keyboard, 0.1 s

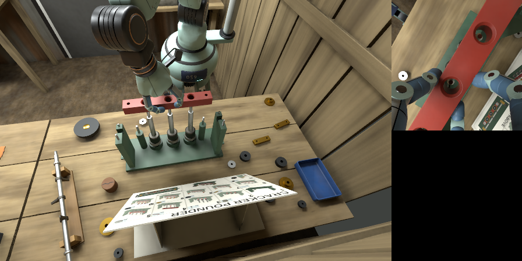R -67 420 392, 25 95 18, 23 13 -96, 40, tips 0 -29 152, 23 15 147, -23 15 147. Base. Camera 685, 3 82 57, 100 -4 0

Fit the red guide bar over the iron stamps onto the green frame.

> f14 x14
